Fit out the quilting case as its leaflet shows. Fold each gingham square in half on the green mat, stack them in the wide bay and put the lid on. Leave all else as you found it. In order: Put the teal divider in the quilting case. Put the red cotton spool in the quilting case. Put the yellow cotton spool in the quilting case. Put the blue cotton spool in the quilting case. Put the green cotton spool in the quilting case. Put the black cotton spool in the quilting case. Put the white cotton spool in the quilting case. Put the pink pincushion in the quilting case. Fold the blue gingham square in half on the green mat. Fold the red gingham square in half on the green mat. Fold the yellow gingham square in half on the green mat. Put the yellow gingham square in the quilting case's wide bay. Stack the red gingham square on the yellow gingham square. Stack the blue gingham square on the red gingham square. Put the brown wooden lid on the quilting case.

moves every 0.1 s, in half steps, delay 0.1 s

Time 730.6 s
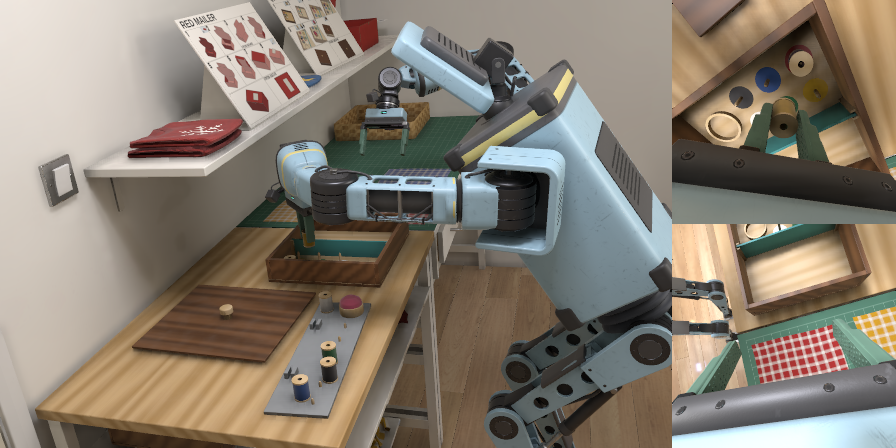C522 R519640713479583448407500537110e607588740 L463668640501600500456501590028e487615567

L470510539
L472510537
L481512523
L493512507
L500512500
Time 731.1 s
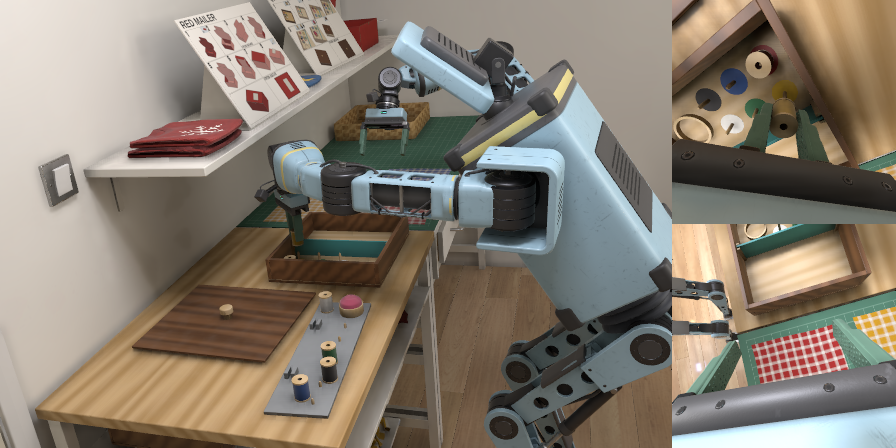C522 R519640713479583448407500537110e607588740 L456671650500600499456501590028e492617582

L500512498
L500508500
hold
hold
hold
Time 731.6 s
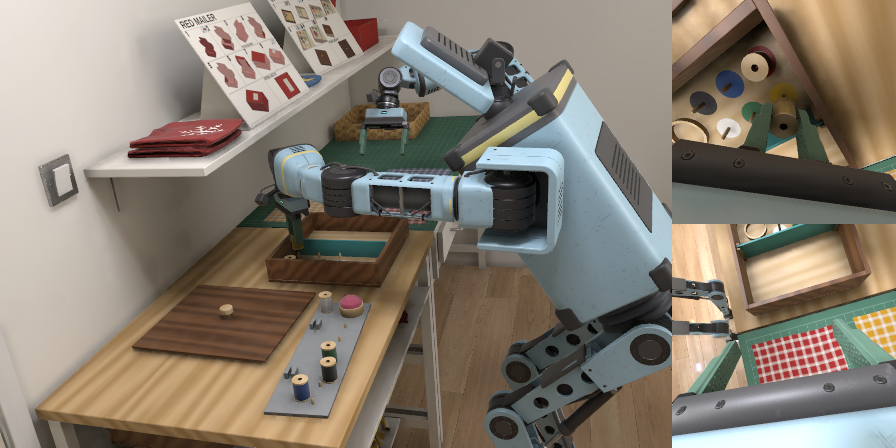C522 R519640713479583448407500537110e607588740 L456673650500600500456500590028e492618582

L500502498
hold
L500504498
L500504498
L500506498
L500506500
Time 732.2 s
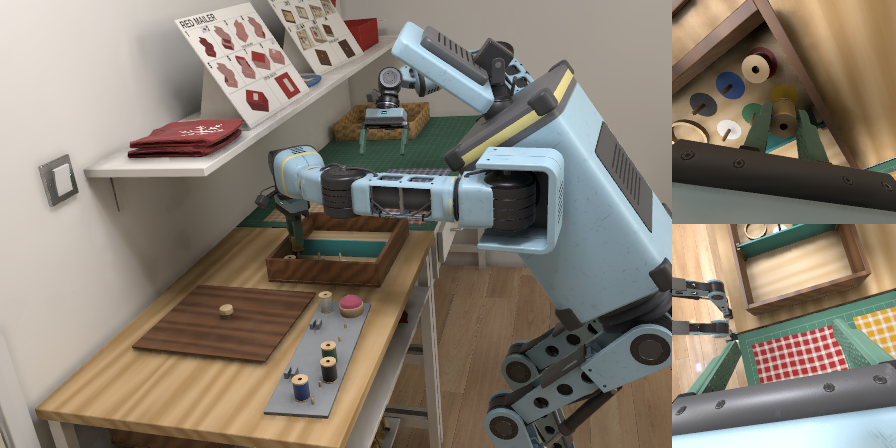C522 R519640713479583448407500537110e607588740 L455674649500600500456500590028e492618581

L500508500
L500508500
L500508500
L498508500
L498508500
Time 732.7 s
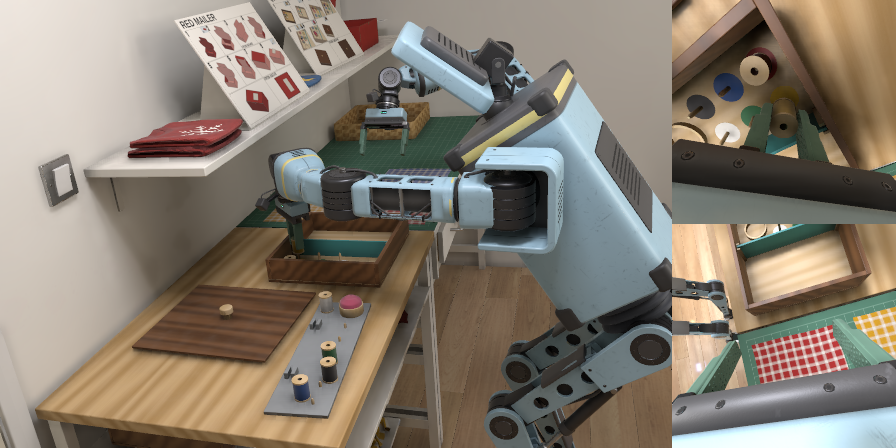C522 R519640713479583448407500537110e607588740 L456676649500600500456500590028e492620581

L500508500
L502512500
L500518500
L500522500
L500520500
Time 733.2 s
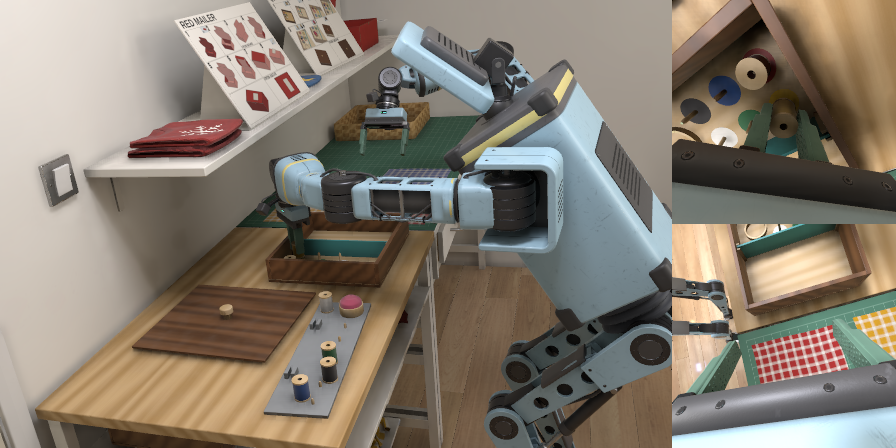C522 R519640713479583448407500537110e607588740 L455680649500600500456500590028e492621581

L500516500
L500510500
L500508502
L500508500
L500506500
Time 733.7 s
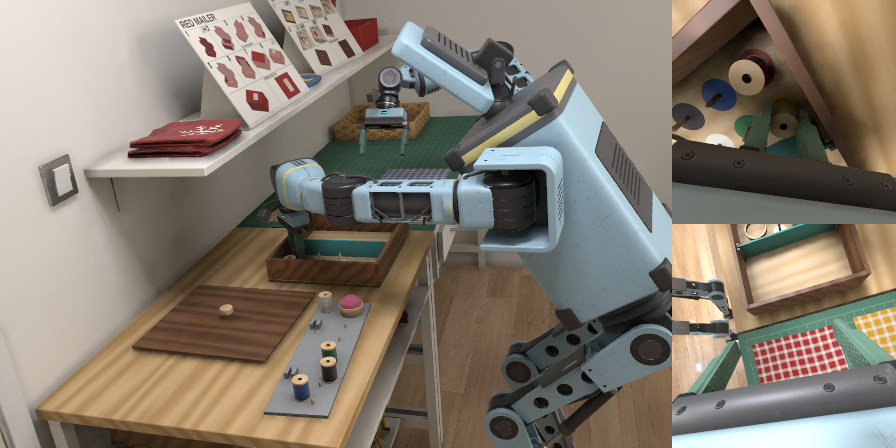C522 R519640713479583448407500537110e607588740 L455684649500600500456500590028e492623582

hold
hold
L500504500500500500510
hold
L500502500
hold
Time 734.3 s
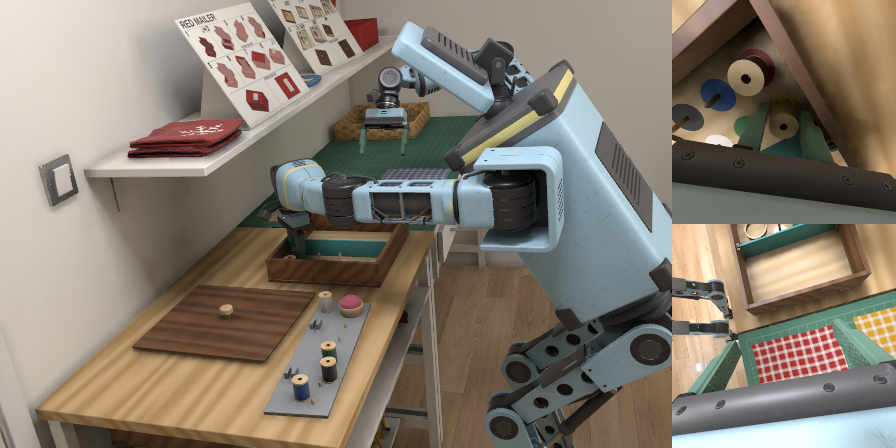C522 R519640713479583448407500537110e607588740 L455684649500600499456500590038e492624582

hold
hold
L500498500
L500496500
L500484500
L500464500
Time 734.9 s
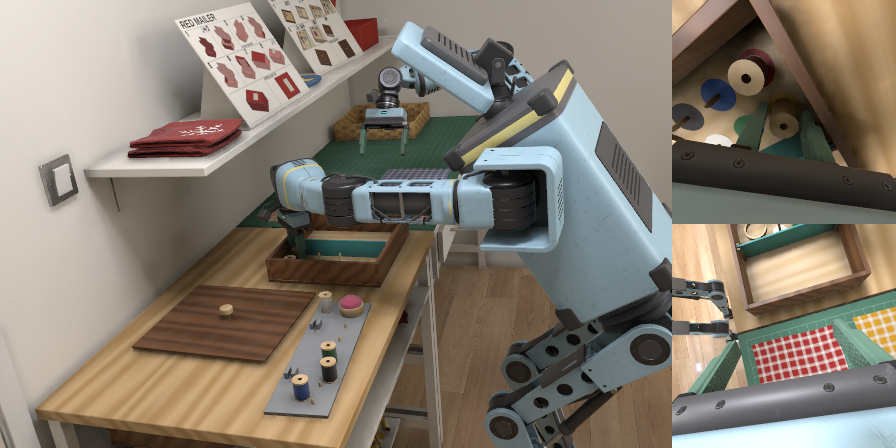C522 R519640713479583448407500537110e607588740 L455684649500600500456500590038e492623582

L500448500
L500444500
L502460498
L500482500
L500496500
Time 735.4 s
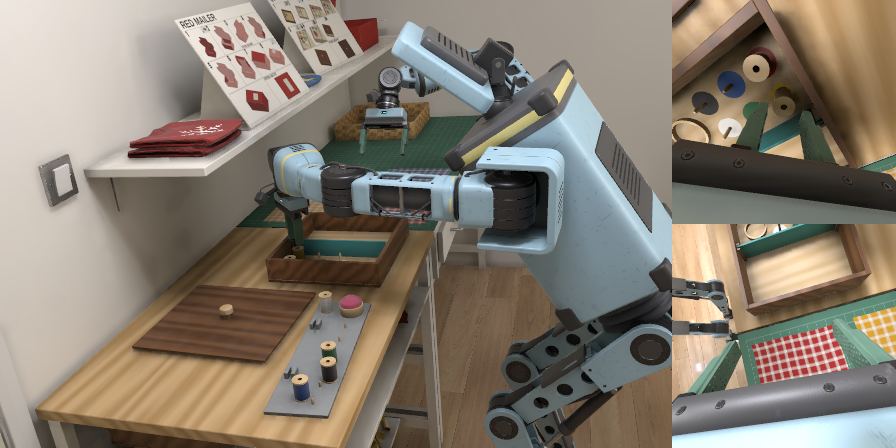C522 R519640713479583448407500537110e607588740 L456672649500600500456500590038e492617581

hold
hold
L502500475
L502500447
L501500419
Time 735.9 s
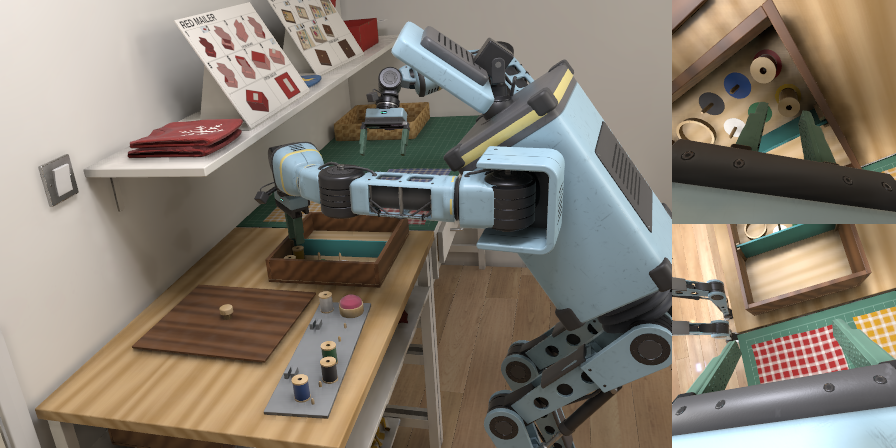C522 R519640713479583448407500537110e607588740 L456671646500600499456500590038e491617579

L505500404
L506500398e481492386
L506500398500500500503
L506498398
L506498398500500498500
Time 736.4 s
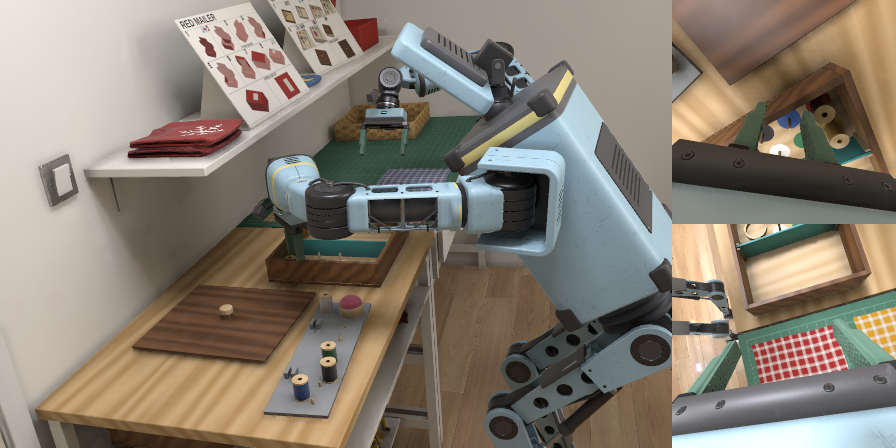C522 R519640713479583448407500537110e607589740 L457671620499600500456500590041e485616550

L504500398
L504500400
L506500400
L506500398
L506500398e534496411
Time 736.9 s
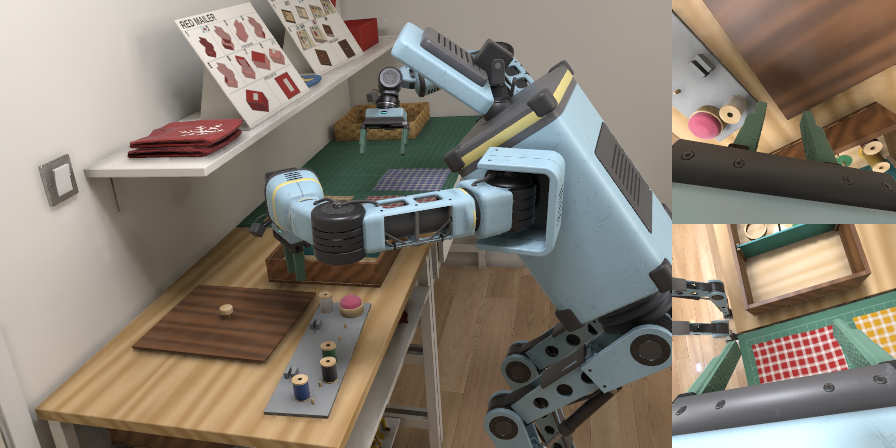C522 R519640713479583448407500537110e607589740 L459671592500600500456500590041e488617523

L504500400
L504500400
L506500400500500500503
L506498400
L504500400
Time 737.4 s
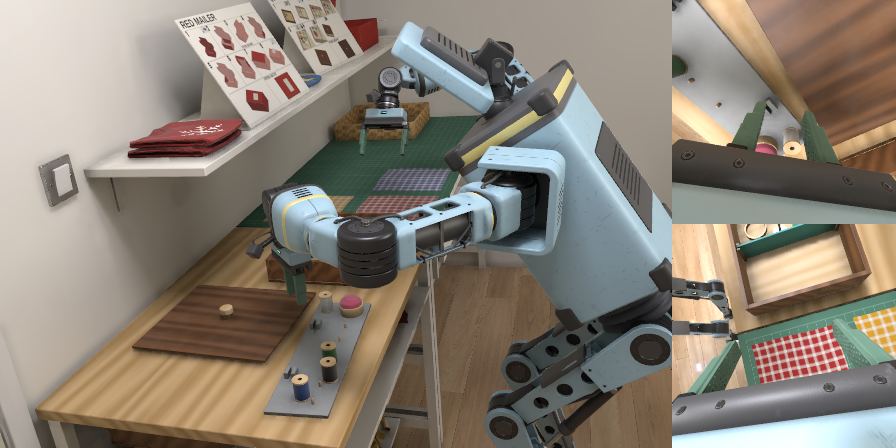C522 R519640713479583448407500537110e607589740 L460671564500600501456499590044e500617500

L504500400
L504500400
L504500398
L504500398
L504498398
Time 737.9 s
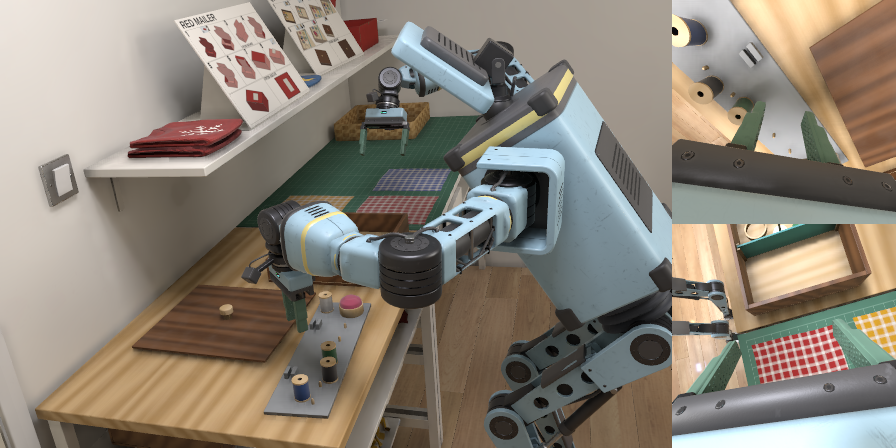C522 R519640713479583448407500537110e607589740 L462671536500600501456499590044e515619483

L504498400
L504500400
L504500402
L503500420
L503500443
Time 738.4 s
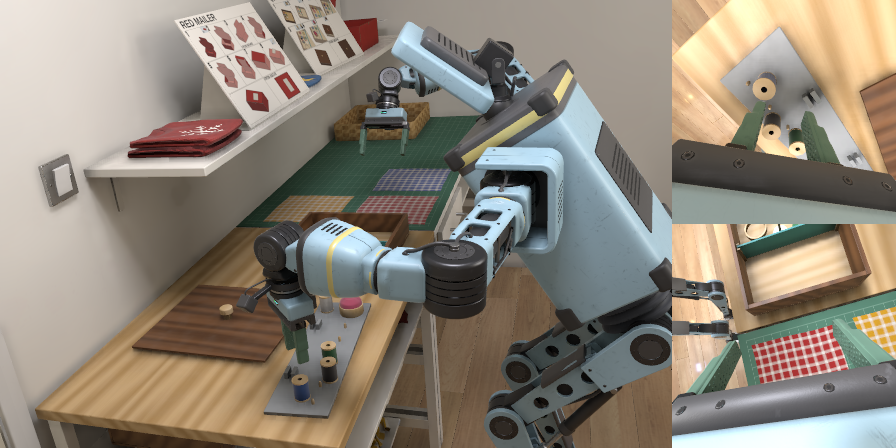C522 R519640713479583448407500537110e607589740 L463670509500600501456499590044e530619473

L501500471
hold
L500500500
hold
L500504500
L498526498
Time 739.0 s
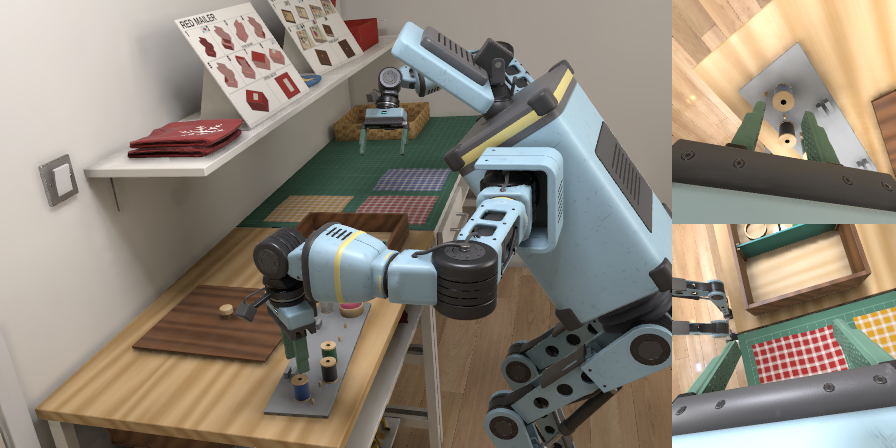C522 R519640713479583448407500537110e607589740 L464670504500600500456500590044e534619472

L496548499
L498550498
L500540500
L500534500
L500530500
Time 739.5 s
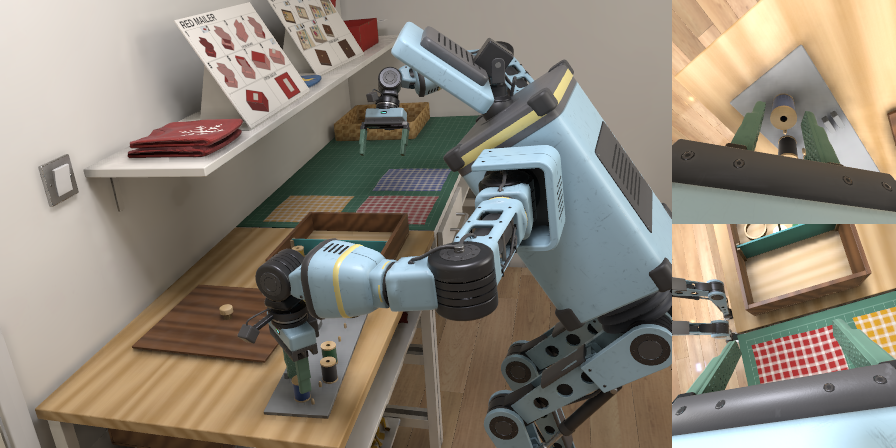C522 R519640713479583448407500537110e607588740 L463681503500600500456500590044e533620472

L500518500
hold
L500500500
L500500500500500500494
hold
L500500500500500500494
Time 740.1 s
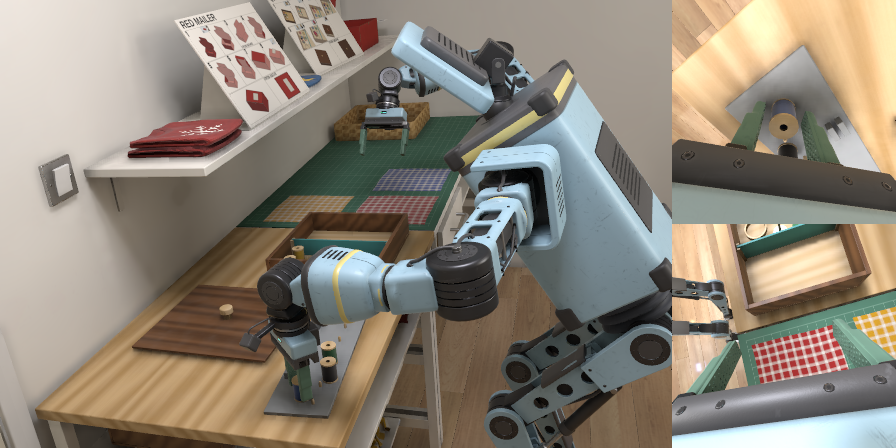C522 R519640713479583448407500537110e607588740 L463685503500600500456500590040e533620472

L500500500500500500494
L500500500500500500494
L500500500500500500494
L500500500500500500494
hold
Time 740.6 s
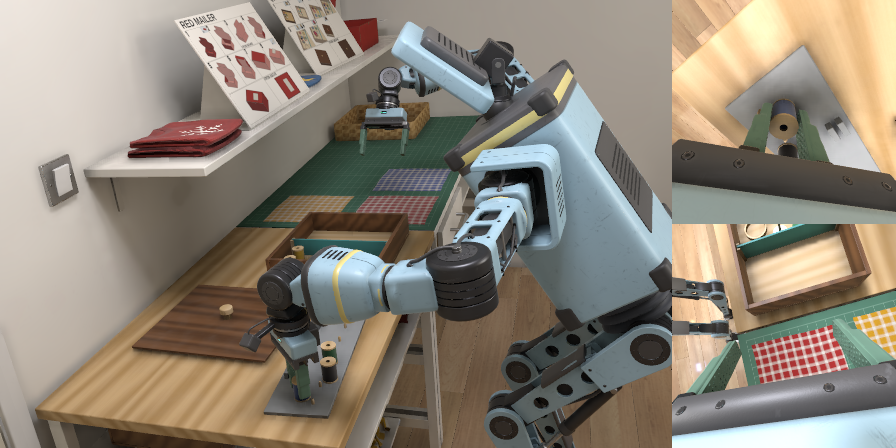C522 R519640713479583448407500537110e607588740 L463685503500600500456500590028e533620472

L500500500500500500494
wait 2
L500492500
L500482500
L500478500
L500478500
L500470500
L500460500
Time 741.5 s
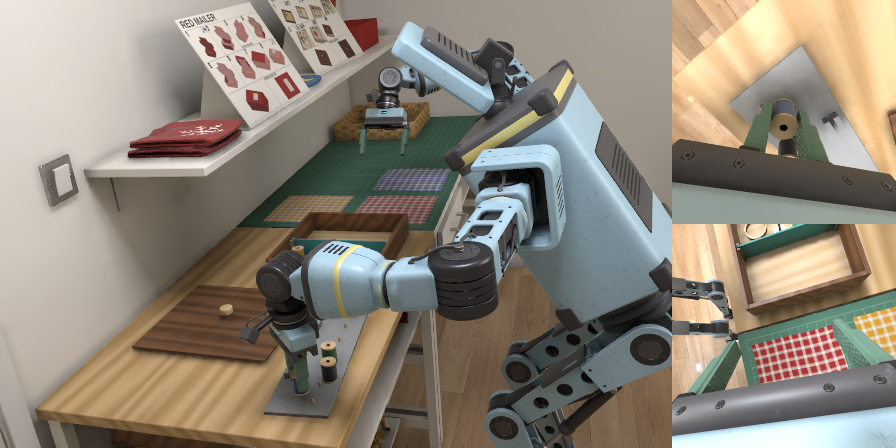C522 R519640713479583448407500537110e607588740 L463680503500600500456500590028e533620472

L500456500
L501456504
L501462520
L500472538
L500486551
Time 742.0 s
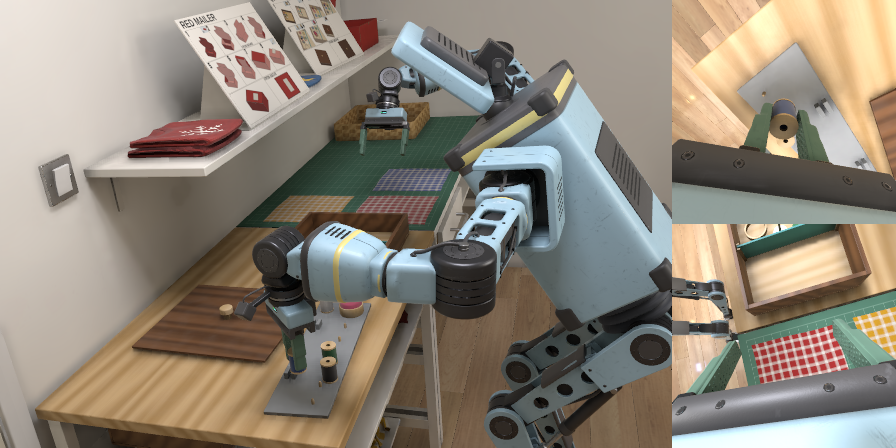C522 R519640713479583448407500537110e607588740 L463669505500600500456500590028e533619472

L502494561
L503500579
L501502595
L502500601
L502500601
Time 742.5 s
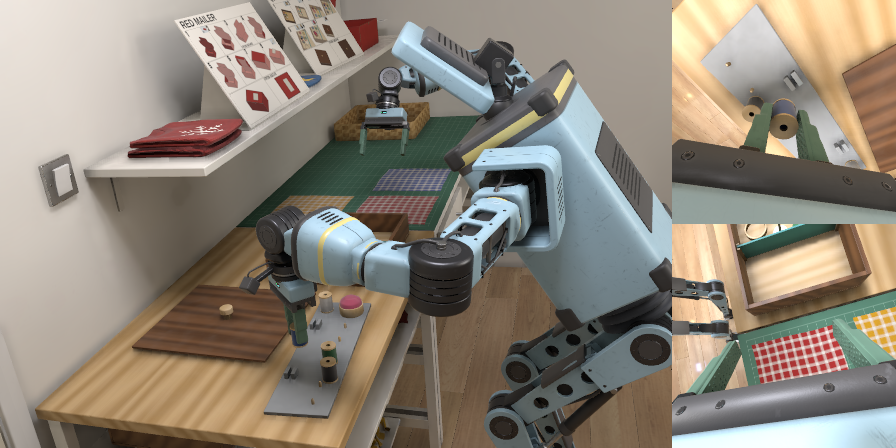C522 R519640713479583448407500537110e607588739 L464667524500600500456500590028e524619477

L502500601e444498542
L502500601e441494550
L502498599
L502500601
L502500601
